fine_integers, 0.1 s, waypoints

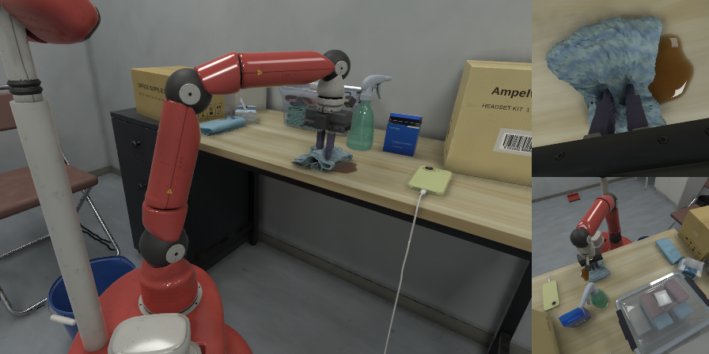R 147 -423 775, 0 1 -100, -71 -71 -1, 14. Camera -624 -144 1062, 90 -14 -41, -15 -99 2
14682,-42286,77475,-28959,11948,-14,1356

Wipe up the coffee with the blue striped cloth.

13257,-43676,77240,-29033,11961,29,711
